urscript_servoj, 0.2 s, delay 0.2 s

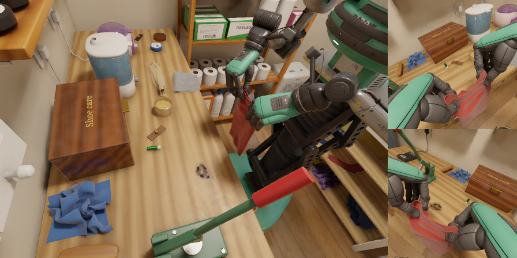R joints -5 17 -21 136 22 -87 30, 329 -46 209, -15 34 -93, 97 21 -8, 0, tips 16 42 125, 23 53 126, 4 48 124, -13 47 122, -27 49 110. L joints 18 49 -44 137 34 -70 60, 322 47 208, -16 -34 -93, -97 21 9, 0, tips 19 -46 122, 23 -58 127, 4 -51 123, -13 -49 121, -28 -52 109. Torso joints 440. Base. Camera 647 362 614, -24 -58 -78, -96 27 10
servoj([-0.0853, 0.2947, -0.3642, 2.3789, 0.3791, -1.5141, 0.5234]) # right
rq_move(255) # right
set_thumb([0.016, 0.042, 0.125]) # right
set_index([0.023, 0.053, 0.126]) # right
set_middle([0.004, 0.048, 0.124]) # right
set_ring([-0.013, 0.047, 0.122]) # right
set_little([-0.027, 0.049, 0.110]) # right
servoj([0.3092, 0.8566, -0.7741, 2.3950, 0.6011, -1.2295, 1.0485]) # left
rq_move(255) # left
set_thumb([0.019, -0.046, 0.122]) # left
set_index([0.023, -0.058, 0.127]) # left
set_middle([0.004, -0.051, 0.123]) # left
set_ring([-0.013, -0.049, 0.121]) # left
set_little([-0.028, -0.052, 0.109]) # left
set_torso([0.440])
set_base([0.000, 0.000, 0.0000])

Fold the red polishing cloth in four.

servoj([-0.0853, 0.2979, -0.3582, 2.3789, 0.3882, -1.5159, 0.5160]) # right
set_thumb([0.018, 0.072, 0.111]) # right
set_index([0.019, 0.032, 0.118]) # right
set_middle([0.004, 0.042, 0.121]) # right
servoj([0.3088, 0.8613, -0.7699, 2.3952, 0.6033, -1.2275, 1.0458]) # left
set_thumb([0.018, -0.066, 0.112]) # left
set_index([0.020, -0.039, 0.118]) # left
set_middle([0.004, -0.048, 0.121]) # left
